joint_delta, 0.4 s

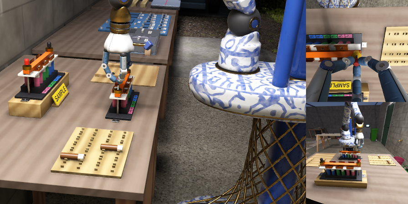R joints -36 28 -8 105 5 47 -34, 456 222 135, 1 0 -100, 51 86 0, 8, tips 0 -14 146, 9 5 146, -10 5 145. Torso joints 591. Base. Camera 265 1389 557, 6 -92 -39, -99 -9 5

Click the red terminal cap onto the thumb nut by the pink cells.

R502512502505502484498492t500512494i485492491m514492492 B500500500
